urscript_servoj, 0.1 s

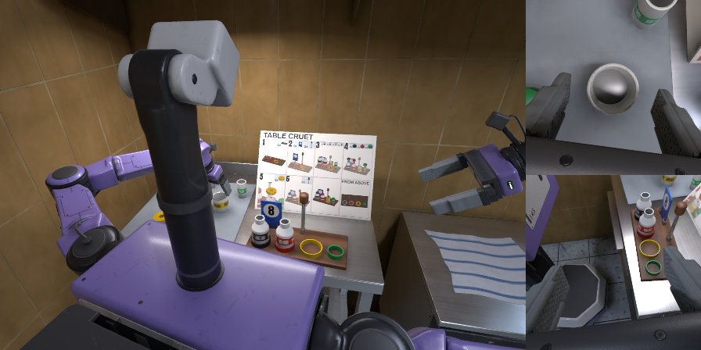R joints 126 86 86 98 112 124 -110, 378 -322 341, -7 84 -53, 98 15 11, 94. L joints 105 67 79 108 56 86 15, 565 302 103, 42 -2 -91, -5 -100 0, 80. Torso joints 683. Base. Camera -185 -207 648, 80 35 -48, 38 -92 -3
servoj([2.2037, 1.5059, 1.4967, 1.7023, 1.9561, 2.1717, -1.9174]) # right
rq_move(0) # right
servoj([1.8401, 1.1731, 1.3857, 1.8920, 0.9786, 1.4994, 0.2649]) # left
rq_move(37) # left
set_torso([0.683])
set_base([0.000, 0.000, 0.0000])

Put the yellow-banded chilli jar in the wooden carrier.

servoj([2.2042, 1.5039, 1.4972, 1.7005, 1.9562, 2.1723, -1.9167]) # right
servoj([1.7886, 1.1538, 1.3843, 1.8661, 0.9671, 1.4476, 0.2882]) # left
